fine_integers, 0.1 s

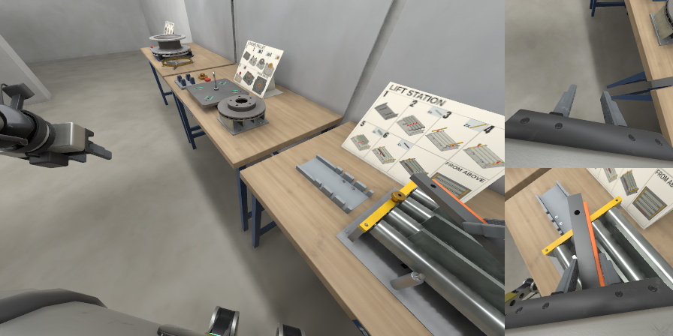R 351 -396 189, 52 19 -83, 35 -94 0, 38. L 340 452 231, 50 21 -84, 38 -93 0, 46. Base. Head 11 46. Camera 119 15 502, 68 14 -72, 20 -98 0
35070,-39577,18875,-28650,-5124,-8757,3781,33999,45171,23144,-28551,-5626,-8445,4604,0,0,0,2000,8011

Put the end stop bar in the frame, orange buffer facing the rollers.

35082,-39444,19198,-28640,-5138,-8809,2776,33981,45297,23083,-28565,-5635,-8461,4604,-2756,110,-814,2003,8012
